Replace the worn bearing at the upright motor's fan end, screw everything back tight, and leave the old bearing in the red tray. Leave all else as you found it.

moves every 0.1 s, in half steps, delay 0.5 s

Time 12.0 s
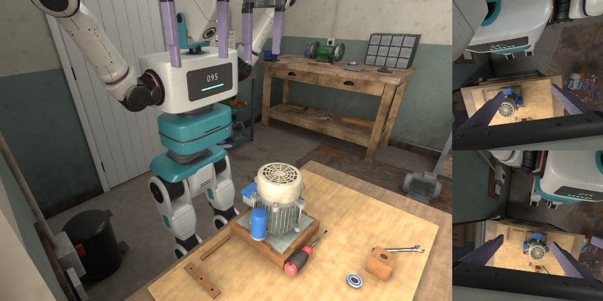C529 R486526402500600499572500569128e417488399 L529532452500600499572500569128e560488514

R502498504
L498498506
hold
hold
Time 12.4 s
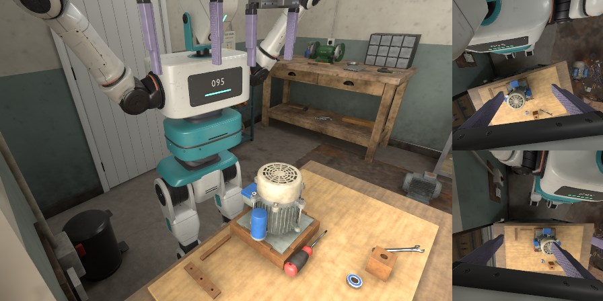C529 R481526388500600500582500558128e412488398 L531532431500600500582500558128e570488491

hold
R499500502
hold
hold
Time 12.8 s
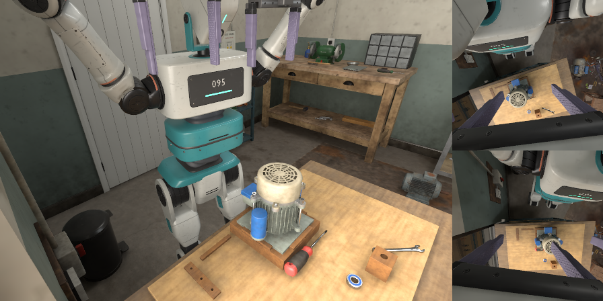C529 R480526388500600500582500557128e412488398 L531532432500600500582500557128e570488491

L517516475500498500500
L534532451500494500500
L547542433500494500500
L554548423500492500500e509520455
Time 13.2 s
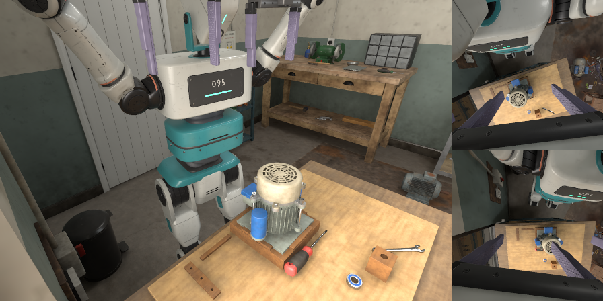C529 R480526388500600500582500557128e412488398 L531532431500600500582500557128e570488491

L556552420500492500500e506522453
L556550420498492499500e507526449
L557550418498492499500e503530446
L557552418498492499500e500532444
